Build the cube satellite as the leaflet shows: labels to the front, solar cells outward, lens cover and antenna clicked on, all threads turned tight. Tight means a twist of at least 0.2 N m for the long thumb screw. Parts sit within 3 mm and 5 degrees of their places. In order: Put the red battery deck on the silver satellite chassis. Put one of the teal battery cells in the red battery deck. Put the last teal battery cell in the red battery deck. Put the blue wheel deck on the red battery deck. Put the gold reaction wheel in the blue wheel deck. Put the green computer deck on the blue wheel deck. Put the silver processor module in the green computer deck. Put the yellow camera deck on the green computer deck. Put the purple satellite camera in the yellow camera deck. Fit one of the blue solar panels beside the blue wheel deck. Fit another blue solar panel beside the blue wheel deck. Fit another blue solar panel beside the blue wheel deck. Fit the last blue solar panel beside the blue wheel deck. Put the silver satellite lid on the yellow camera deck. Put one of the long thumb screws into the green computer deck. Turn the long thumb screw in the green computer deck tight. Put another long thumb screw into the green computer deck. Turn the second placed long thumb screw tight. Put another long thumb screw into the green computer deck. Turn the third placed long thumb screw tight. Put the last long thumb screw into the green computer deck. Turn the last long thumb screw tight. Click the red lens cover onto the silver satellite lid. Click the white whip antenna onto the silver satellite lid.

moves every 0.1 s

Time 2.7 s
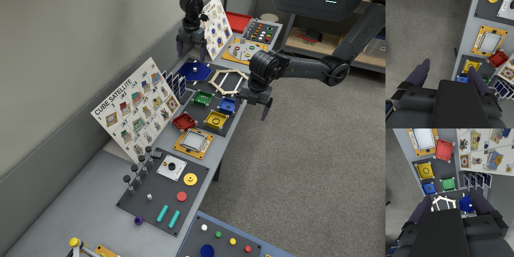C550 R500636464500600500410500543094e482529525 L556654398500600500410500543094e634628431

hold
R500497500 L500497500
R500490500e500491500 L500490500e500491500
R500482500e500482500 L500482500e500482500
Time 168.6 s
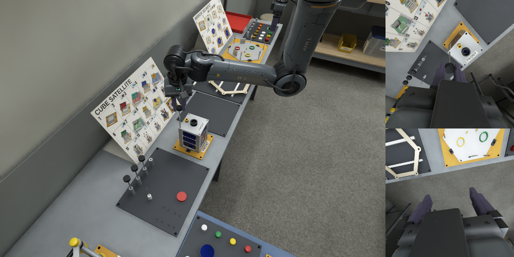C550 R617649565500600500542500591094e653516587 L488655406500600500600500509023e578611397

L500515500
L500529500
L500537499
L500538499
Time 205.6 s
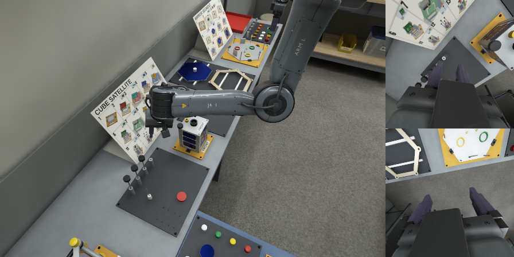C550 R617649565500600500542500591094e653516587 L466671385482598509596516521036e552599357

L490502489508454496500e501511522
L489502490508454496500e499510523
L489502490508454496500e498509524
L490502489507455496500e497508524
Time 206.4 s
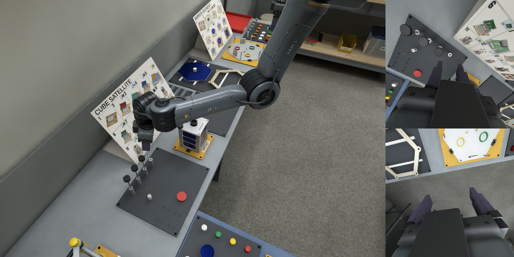C550 R617649565500600500542500591094e653516587 L457673375485599505491494599036e549606377

L491502489502454493500
L491502489502454492500
L491503488501454493500
L491505489501456493500
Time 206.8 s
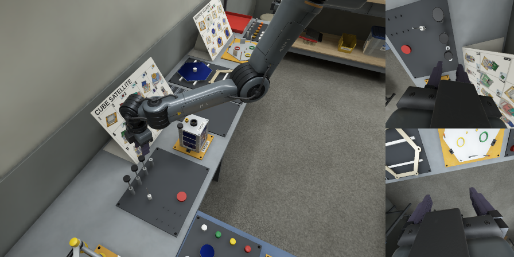C550 R617649565500600500542500591094e653516587 L454675370496600501428496569036e543605383

L493513491500465495500
L495518493499476497500
L499513496499488498500
L499504499499496500500
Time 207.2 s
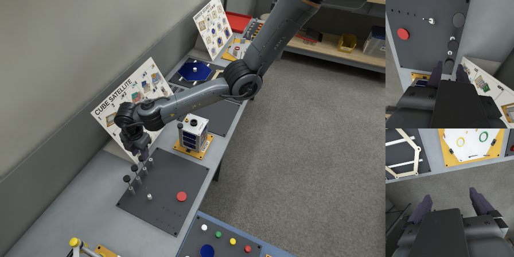C550 R617649565500600500542500591094e653516587 L452680368501600500410500543036e537602383

hold
hold
hold
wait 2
L501505499
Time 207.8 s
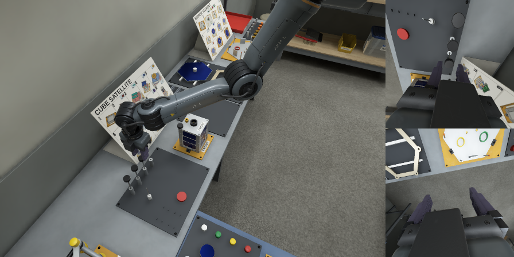C550 R617649565500600500542500591094e653516587 L452680368500600500410500543036e537602383

L501510499
L500511499
L500510500
L500506501
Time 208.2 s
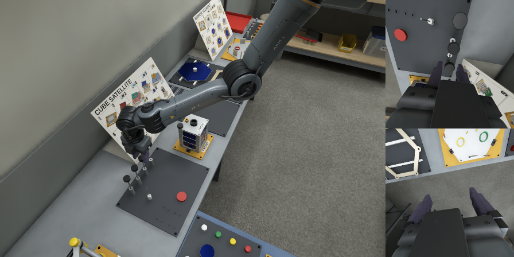C550 R617649565500600500542500591094e653516587 L452685368500600500410500543036e536601382

hold
hold
L500500500500500500464
hold
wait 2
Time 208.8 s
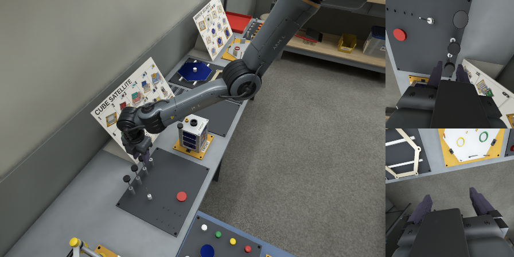C550 R617649565500600500542500591094e653516587 L452685368500600500410500543036e536601382

hold
hold
hold
hold
L499483500
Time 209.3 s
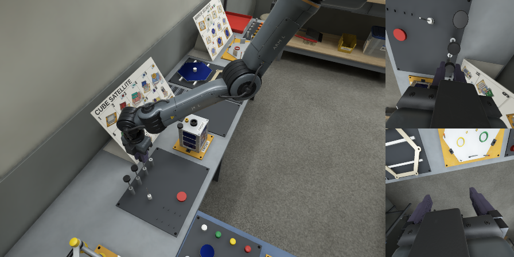C550 R617649565500600500542500591094e653516587 L452685368500600500410500543024e536601382

L499464500
L501453501
L504451503500497499500
L516457512500489499500
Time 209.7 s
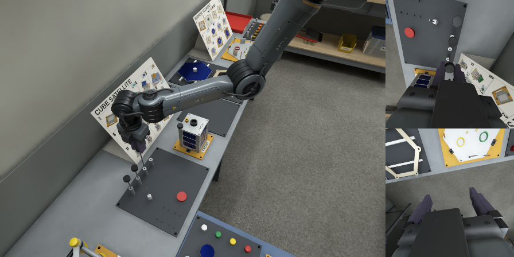C550 R617649565500600500542500591094e653516587 L453666368500600500409500541024e540604386

L528466522500481499500
L537476528500476499500
L540480530500473499500
L541482532500472499500e540508518
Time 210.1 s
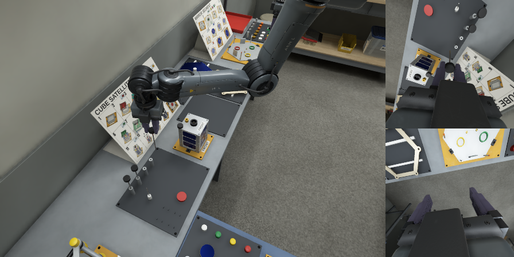C550 R617649565500600500542500591094e653516587 L467654379500600500400500508024e556610395

L541483532500472500500
L540483532501474500500
L541482532501478499500
L541482532500483499500
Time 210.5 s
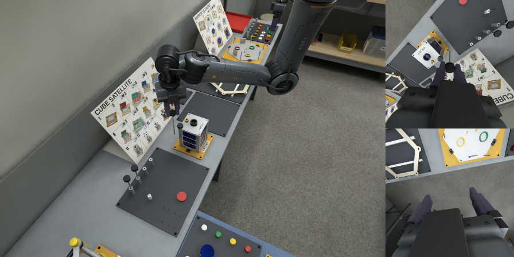C550 R617649565500600500542500591094e653516587 L485645393500600500405500470024e573611399

L541483531500487499500
L541486532501488499500
L541491533501488499500e537495495
L540505531500489499500e537493491
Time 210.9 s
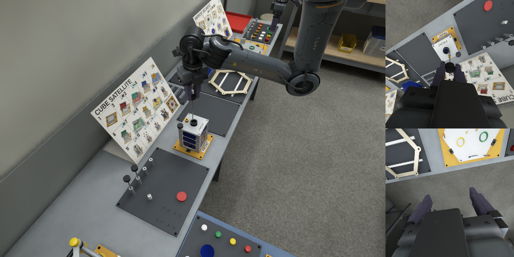C550 R617649565500600500542500591094e653516587 L503639407500600500412500452024e590610396

L536518528500491500500
L524526519501494500500
L512528509501497499500
L504518503
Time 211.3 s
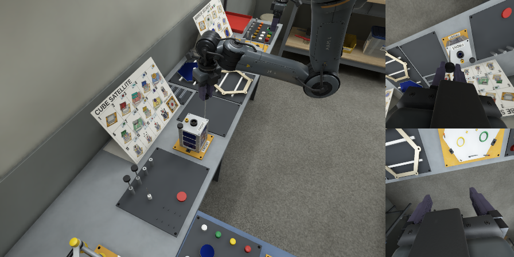C550 R617649565500600500542500591094e653516587 L514649415500600500417500444024e600607391

L502506501500500500500
hold
L500500500
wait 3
L503501501
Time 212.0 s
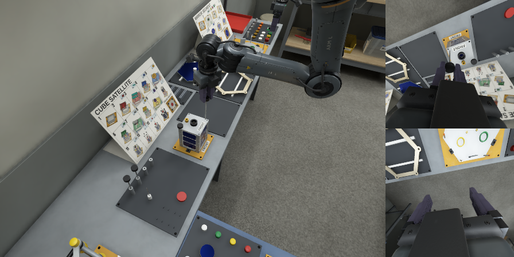C550 R617649565500600500542500591094e653516587 L515651416500600500417500444024e601607390

L505502502
L505504501
L503506500
L502508500
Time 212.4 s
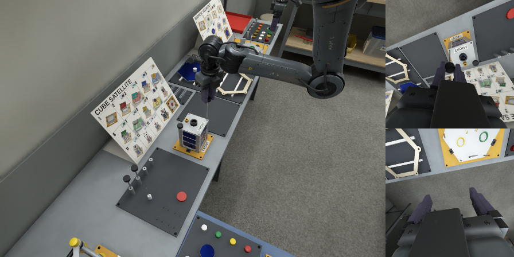C550 R617649565500600500542500591094e653516587 L516652416500600500417500444024e602606389

L501508500500500501500
L500505500
hold
hold
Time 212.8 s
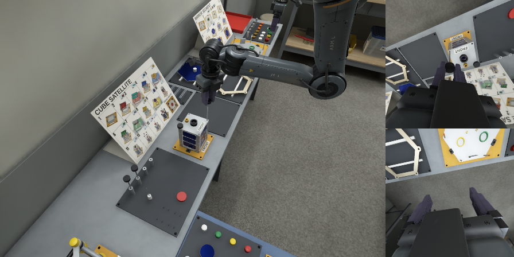C550 R617649565500600500542500591094e653516587 L517655416500600500417500444024e603606388

hold
L500515500
L501531500
L501538499
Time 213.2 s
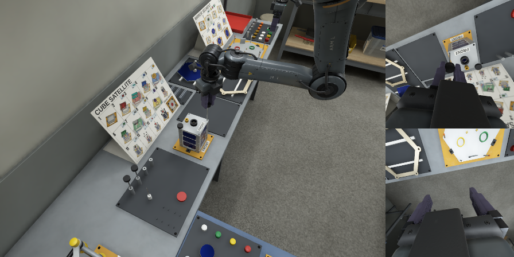C550 R617649565500600500542500591094e653516587 L517662416500600500417500444024e603606387

L501538499
L501535499
L501529499
L500520499
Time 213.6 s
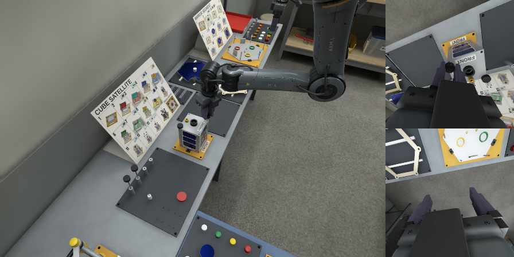C550 R617649565500600500542500591094e653516587 L517677416500600500417500444024e601606386

L500511500
L500504500
hold
hold
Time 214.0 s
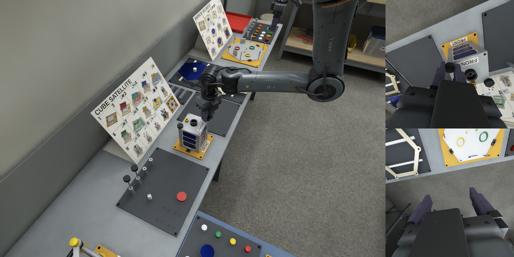C550 R617649565500600500542500591094e653516587 L517680416500600500417500444024e601606386

L499501499500521500500
L499501499500543500500
L499501499499551500500
L499501499499552500500
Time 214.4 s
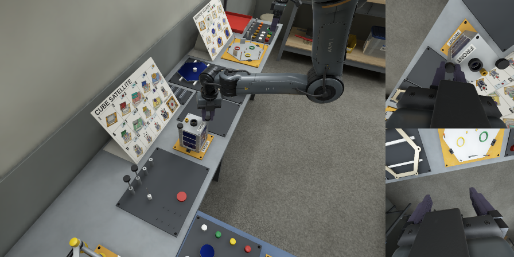C550 R617649565500600500542500591094e653516587 L517680416500600500400500502024e600606384

L499501499500552500500e489503494
L499501499500551500500
L499501499500551500500
L498501499500552501500
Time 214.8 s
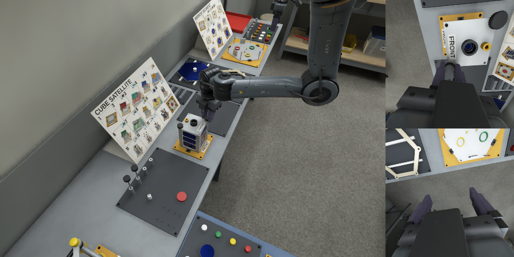C550 R617649565500600500542500591094e653516587 L518680416500600501430500572024e596608383

L498501499499552501500
L498501499499552501500e479501484
L498501500500552500500
L498501500500551500500e473499477
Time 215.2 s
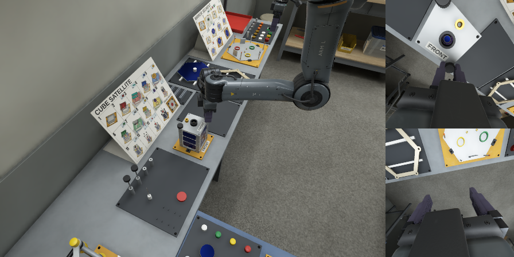C550 R617649565500600500542500591094e653516587 L518680416501600500502500600024e588609379

L498501500500551501500
L498501500500552501500
L498501500500552501500
L498501500500552501500
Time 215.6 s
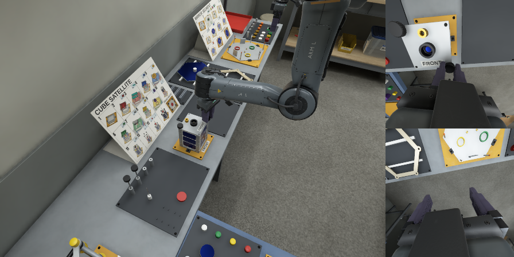C550 R617649565500600500542500591094e653516587 L518680416500600500572500569024e575606366

L498501500500552501500
L498501501500551501500
L499501501500551501500e473488481
L499501501500552500500
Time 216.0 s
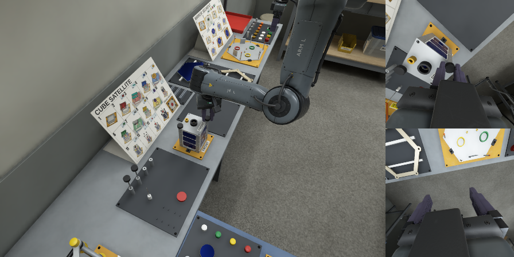C550 R617649565500600500542500591094e653516587 L517680416500600500600500498024e561600356

L499501501500552500500
L499501501500551501500
L499501501500551501500
L499501500500552500500e481488492
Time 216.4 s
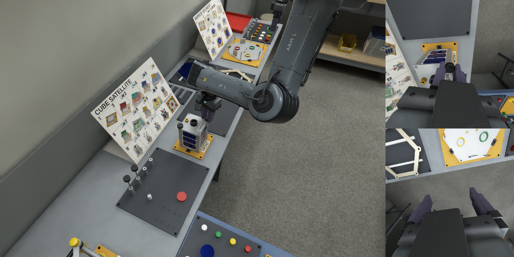C550 R617649565500600500542500591094e653516587 L517680416500600500570500428024e550595350

L500501500500552500500
L500501500500552500500
L500501500500552500500
L500501500500552500500
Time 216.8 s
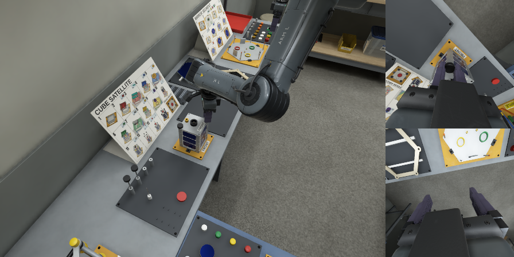C550 R617649565500600500542500591094e653516587 L517680416500600500498500400024e542589348

L500501500500551500500
L500501500500551500500
L500501499500552500500
L500501499500552500500e490492499
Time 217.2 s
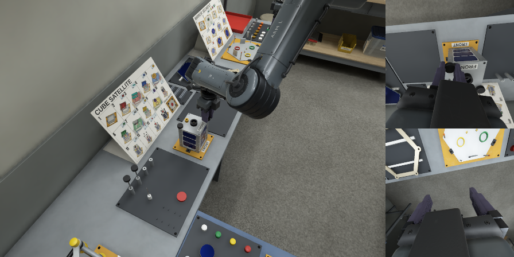C550 R617649565500600500542500591094e653516587 L517680416500600500428500430024e535585347

L500501499500552500500
L500501499500548500510
L499501499500530500506
hold
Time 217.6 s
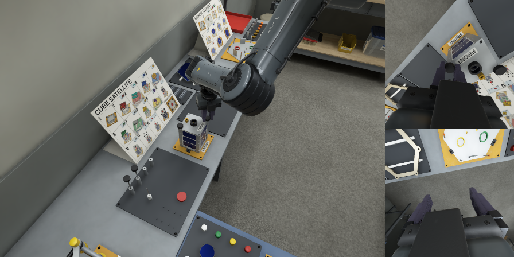C550 R617649565500600500542500591094e653516587 L517680416500600500402500479026e531582347

hold
L500501500500497500500
L501500501500478500500
L501500501500459500500
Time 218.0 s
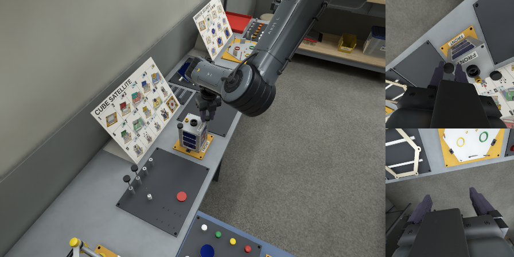C550 R617649565500600500542500591094e653516587 L517680416500600500410500457030e532583347

L501500500500451500500
L500500500500449500500
L500500500500448500500e516511500
L500500500500449500500
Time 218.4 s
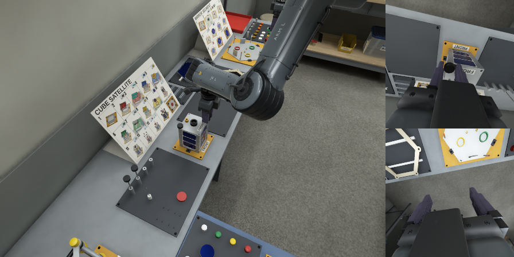C550 R617649565500600500542500591094e653516587 L517680416500600500467500406030e538587347

L500500500500449500500
L499500500500449500500
L500501500500449500500
L501501500499449500500e520513506
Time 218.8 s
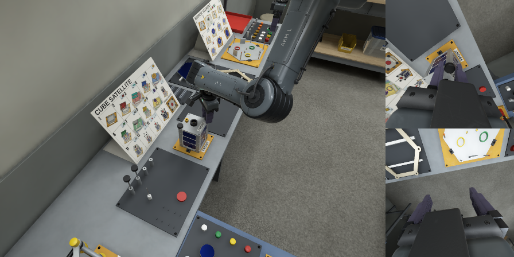C550 R617649565500600500542500591094e653516587 L517680416500600500544500410030e545591348

L500500500499449500500
L500500500500449500500
L499500500500449500500
L500500500500449500500e524514512
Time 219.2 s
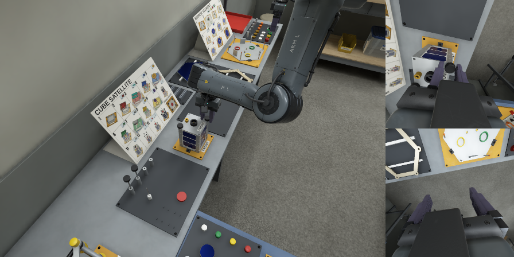C550 R617649565500600500542500591094e653516587 L517680416500600500595500468030e554596351

L500500501500448500500
L501501500499449500500
L500500500499449500500
L500500500500449500500e529513521
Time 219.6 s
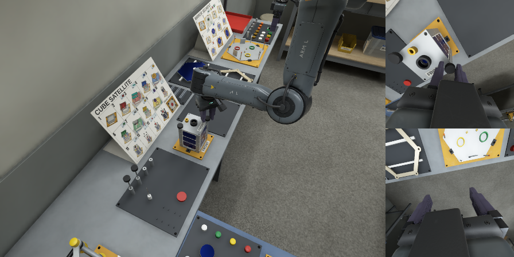C550 R617649565500600500542500591094e653516587 L517680416500600500589500545030e565602358

L500500500500449500500
L500500501500449500500
L500500501499449500500
L500500500499449500500
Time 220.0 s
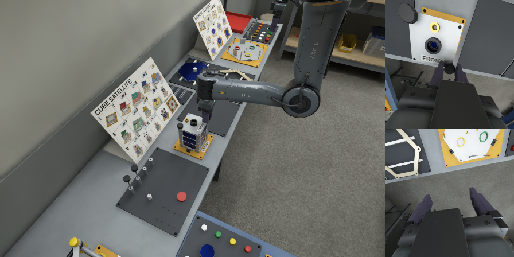C550 R617649565500600500542500591094e653516587 L517680416501600500530500595030e578607370

L500500500500449501500
L500500500500450501500
L500500499500450500500
L499499501500449500500
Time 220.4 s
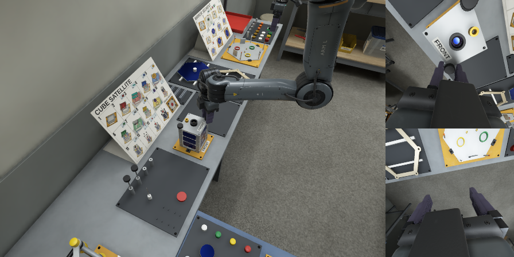C550 R617649565500600500542500591094e653516587 L517680416501600501453500588030e591608380

L499499500499450500500
L499499500499450501500
L500500500500449501500
L500500500500450501500
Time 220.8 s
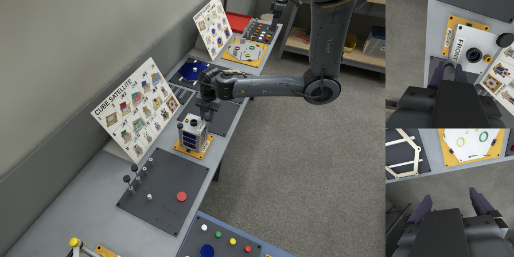C550 R617649565500600500542500591094e653516587 L517680416500600500404500528030e597607384

L500500501500450501500
L499500500500449500500
L500500500500449500500
L500500500499453500500
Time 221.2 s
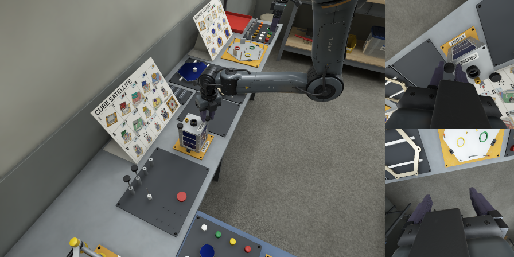C550 R617649565500600500542500591094e653516587 L517680416500600501412501452030e601607386

L500500499499472500500
L499500499500491501500
L500500500
L500500500500501500470
